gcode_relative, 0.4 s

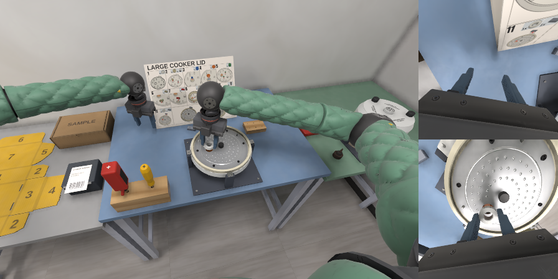R 615 -95 125, -6 3 -100, -52 -86 0, 39. L 819 163 77, 0 0 -100, -37 -93 1, 64. Base. Head -10 48. Camera 143 -13 683, 66 -11 -75, -17 -99 0

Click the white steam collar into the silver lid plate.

T1 G91 G1 X0.3 Y0.5 Z-10.3 A0.1 B0.1 C0.0 S0.3
